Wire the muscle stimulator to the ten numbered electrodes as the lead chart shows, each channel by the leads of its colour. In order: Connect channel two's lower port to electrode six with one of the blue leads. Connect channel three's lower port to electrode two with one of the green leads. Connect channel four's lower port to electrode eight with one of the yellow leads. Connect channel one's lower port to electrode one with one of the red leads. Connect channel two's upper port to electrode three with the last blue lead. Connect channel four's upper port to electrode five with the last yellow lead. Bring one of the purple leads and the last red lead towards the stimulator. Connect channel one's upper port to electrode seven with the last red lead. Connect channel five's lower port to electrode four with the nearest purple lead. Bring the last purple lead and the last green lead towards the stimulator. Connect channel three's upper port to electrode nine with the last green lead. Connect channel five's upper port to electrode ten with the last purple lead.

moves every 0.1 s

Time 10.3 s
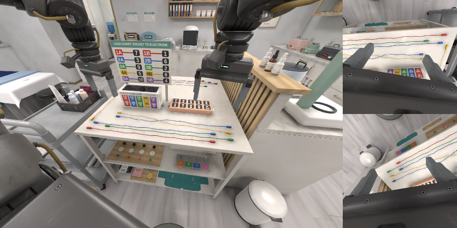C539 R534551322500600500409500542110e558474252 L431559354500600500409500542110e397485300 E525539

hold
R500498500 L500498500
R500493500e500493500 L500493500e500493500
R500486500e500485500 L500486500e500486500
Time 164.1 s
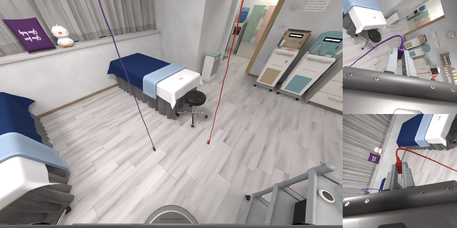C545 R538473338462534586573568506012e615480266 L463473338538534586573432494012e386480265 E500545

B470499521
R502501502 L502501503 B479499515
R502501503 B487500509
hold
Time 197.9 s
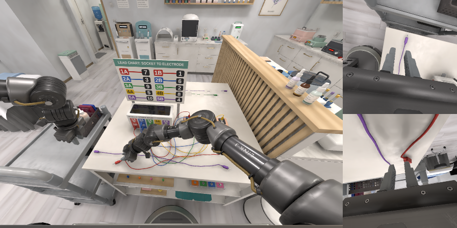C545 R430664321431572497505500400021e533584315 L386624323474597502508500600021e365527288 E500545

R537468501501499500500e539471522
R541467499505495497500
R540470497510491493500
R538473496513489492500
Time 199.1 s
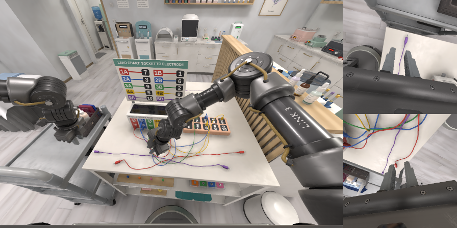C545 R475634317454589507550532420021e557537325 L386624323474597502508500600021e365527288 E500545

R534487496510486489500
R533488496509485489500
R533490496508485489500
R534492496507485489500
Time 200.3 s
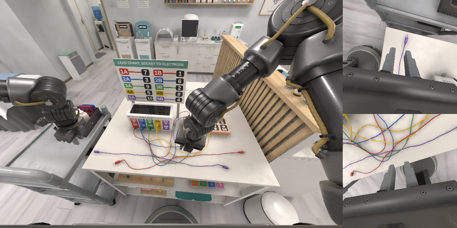C545 R517623313490598516597513480021e564510316 L386624323474597502508500600021e365527288 E500545

R535494497501483489500e508486492
R536494497500483489500
R536494497500484490500
R537495497499484490500e523500499
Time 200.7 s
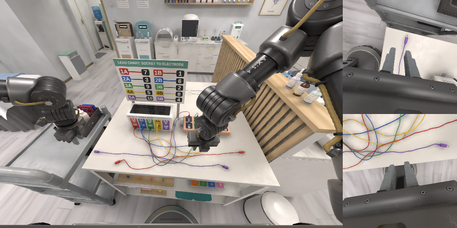C545 R533621311501599515600498504021e570505314 L386624323474597502508500600021e365527288 E500545

R537495498498483490500e526503500
R537496497497483490500
R538496497497483491500
R537496497496483492500
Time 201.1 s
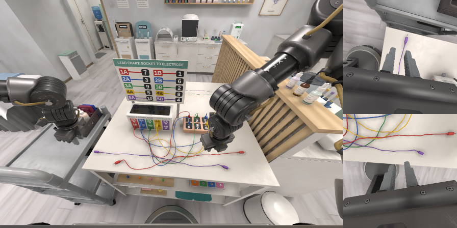C545 R548619310511598514595486529021e580506313 L386624323474597502508500600021e365527288 E500545

R538495497496483492500e536507495
R540496497495482492500
R541497497494482493500 L503500500
R541497497494482494500e541509489 L511504500
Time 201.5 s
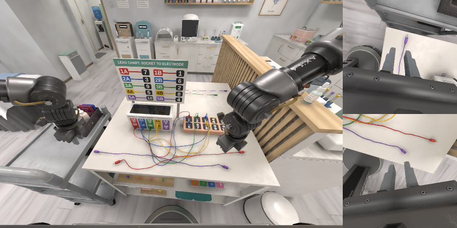C545 R564617309518598510582479553021e596508309 L386624323474597502508500600021e365526288 E500545

R541498497494483495500e544514487 L520509499500499501500
R542499497494483495500 L530514499500499502500
R542500497493482495500 L538518500500499503500
R543500497493482496500 L543521499500499504500
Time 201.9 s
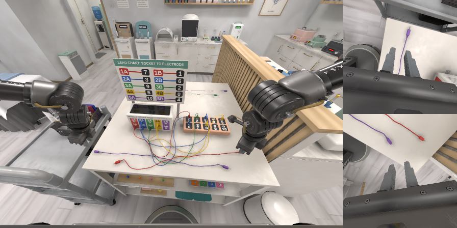C545 R582617308523597507564480574021e614512303 L398629323471596501507500600021e374528299 E500545

R544500497493482497500 L544523499500498504500e550511541
R545502497493482497500 L544523498501498505500
R546504496492482498500 L544524498501498506500
R548506496492482498500e538515467 L543526498500497507500
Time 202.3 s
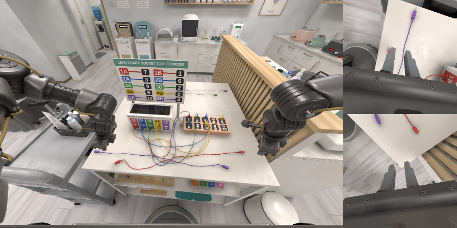C545 R600617307525597502542487590021e631518291 L416639322464593501504500600021e396535316 E500545

R549508496493481499500e534517465 L541528499500496508500
R550510496493482499500e534520463 L537530499500496510500e573523522
R550511496493483499500e531522463 L531531498500496510500e571525516
R544511496495485500500e524521468 L520528499501497509500
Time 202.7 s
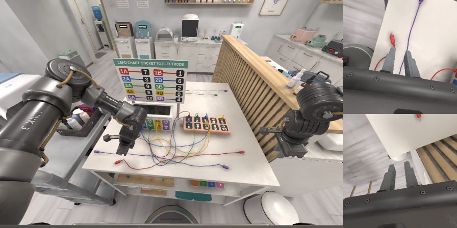C545 R621621305526597498518497598021e646526275 L431652322452587498498501600021e426546325 E500545

R533509497497489500500 L509524499501498507500
R517504498498494499500 L502515499500499504500
R504500500
L498501501
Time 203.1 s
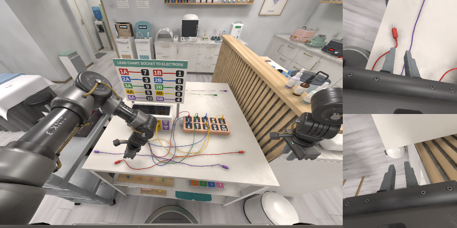C545 R630624304526597498508500600021e650531268 L434658321446584497496500600021e434554326 E500545

L499500500500500500500
hold
R496504503 L500499499500499500500
R488509510500499499500 L498500500500497500500
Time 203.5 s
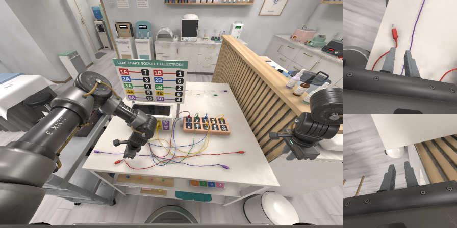C545 R629625305526597498508500600021e649531270 L434658321445584497495500600021e434554327 E500545

R478516518500499497500 L495500500500494500500
R470522525500498495500 L493501500500492500500
R466527528500497492500 L493501499500491500500
R465530529500496491500 L493501498500490500500
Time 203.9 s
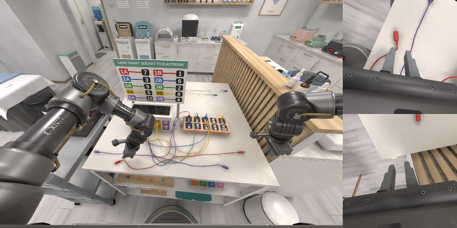C545 R619633314533594499505500600021e636531291 L432659321446584492485500599021e432554326 E500545

R466532529500496489500e436519565 L493500498500488500500
R467533528501495486500e429526560 L493499497500488500500
R470534526501494484500e425535552 L493500497500489500500
R475535524501493483500e426541541 L493500497500490500500
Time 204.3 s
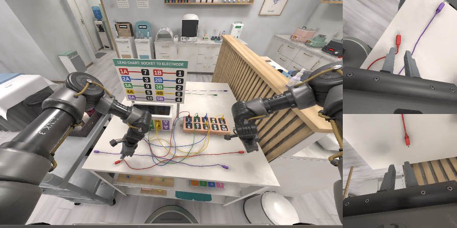C545 R605647326551586501498500600021e608542316 L429658320448584483469500595021e427554326 E500545

R484532519501494484500 L494500498500491500500
R494528512501495487500 L496500499500492500500
R501519506501496491500 L498499499500495500500
hold
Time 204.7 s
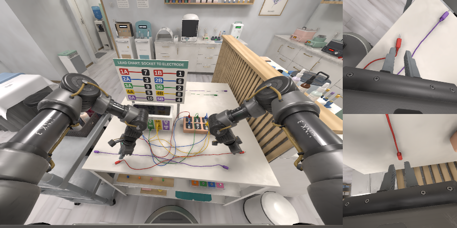C545 R601659331566575506491500600021e587557324 L427659319450584477458500591021e424555325 E500545

hold
L500500499
R500500500
R501501500 L499502499
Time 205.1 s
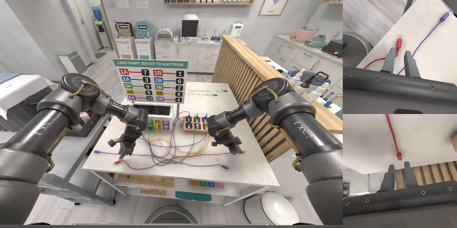C545 R601660332567574507490500599021e587558324 L427659319450584477458500591021e423555326 E500545

R508508501500501500500 L495509497
R515515501500502500500 L490517495
R518518501 L488520494
R516517501500501500500 L489519495
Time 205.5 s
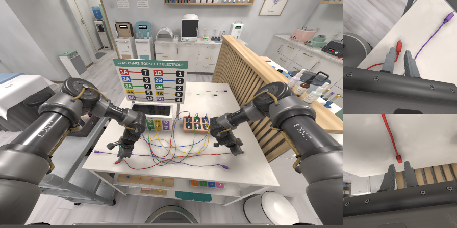C545 R606665332567574506492500600021e589562323 L424664318450584477458500591021e421559325 E500545

R514514501 L491517495
R510511500 L492513495
R507508500 L494509497
R505505500 L496506499
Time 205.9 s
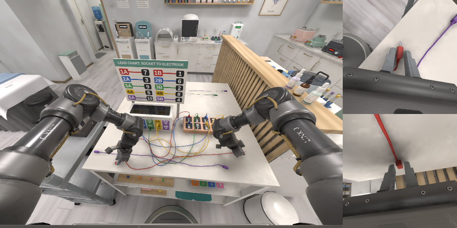C545 R611670332567574505492500600021e592565322 L420670316450584477458500591021e419564324 E500545

L499503499
R501501500
hold
R500500500500500500479 L500500500500500500479
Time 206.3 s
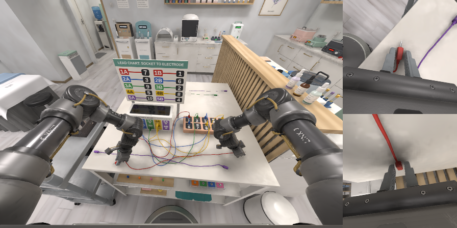C545 R612671332567574505492500600021e592566322 L420671316450584477458500591021e419565324 E500545

hold
hold
hold
R500498500 L501498500
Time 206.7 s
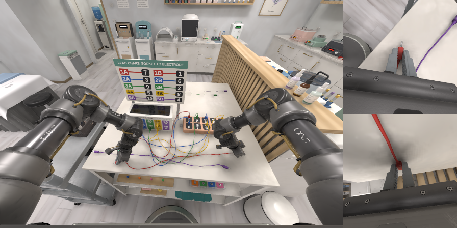C545 R612671333567574505492500600012e592566322 L420671316450584477458500591012e419565324 E500545

R498491500 L502490501500502500500e504488502
R496483500 L504481504500504500500e503481502
R493477502501502503500 L505475507500508500500e506479503
R489473505503505505500 L505475509500513500500
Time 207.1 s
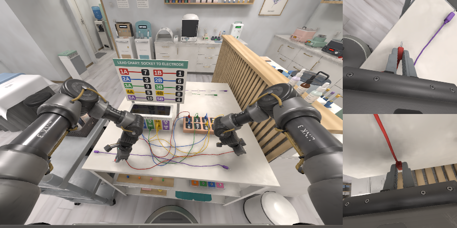C545 R610665333566575505493499600012e593560322 L421664317449584480464500593012e421558325 E500545

R485473508505508508500 L506478512500517500500
R482474509505509509500 L507480513500518500500
R481476511506510510500 L507483515500519500500
R480478512506510510500 L506485515500520500500
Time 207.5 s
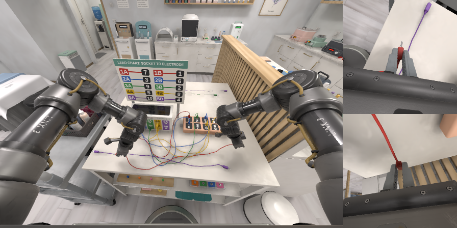C545 R603654337556583504506491599012e598549321 L424656323446584494489500599012e425550326 E500545

R480481513506510511500 L505488515500519501500
R479483513506510511500 L506489515500519501500
R479485513506511510500 L506491516500519500500
R479487513506510510500 L505492516500519500500
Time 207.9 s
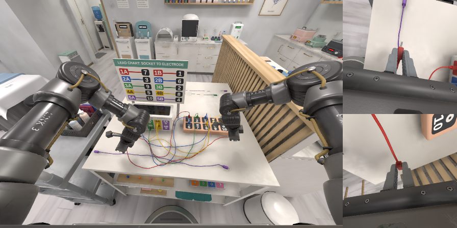C545 R594646342544590504523485596012e602542319 L427651329446584509517500599012e428546326 E500545

R479488513507510511500 L504494516500520500500e505489499
R479489513507510511500e508491495 L504494515500520500500
R479490513506510511500e506491496 L505494515500519500500
R479490514506510511500 L505495516501519500500
